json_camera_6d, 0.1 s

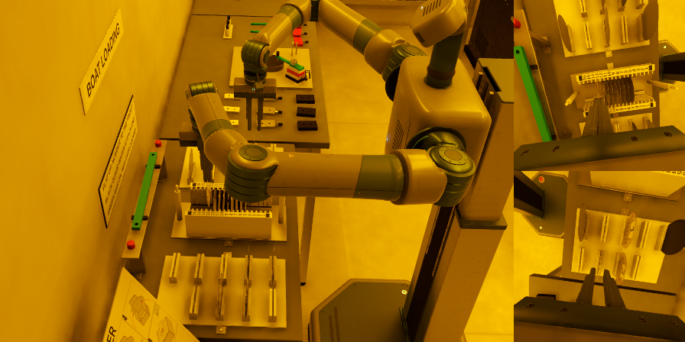R -8 -146 1863, -2 77 63, -100 -3 1, 19. L -135 15 1597, 0 78 63, 100 1 -2, 0. Base. Camera 1191, 2 -77 -63
{"right": {"position": [-0.008, -0.146, 1.863], "rotation": [-0.024, 0.634, -0.773, -1.000, -0.028, 0.008], "gripper": 0.019}, "left": {"position": [-0.135, 0.015, 1.597], "rotation": [0.022, -0.631, 0.775, 1.000, 0.012, -0.019], "gripper": 0.000}, "base": [0.000, 0.000, 0.000]}

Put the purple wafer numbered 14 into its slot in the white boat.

{"right": {"position": [-0.008, -0.144, 1.862], "rotation": [-0.024, 0.634, -0.773, -1.000, -0.028, 0.008], "gripper": 0.019}, "left": {"position": [-0.136, 0.017, 1.596], "rotation": [0.022, -0.631, 0.775, 1.000, 0.012, -0.019], "gripper": 0.000}, "base": [0.000, 0.000, 0.000]}
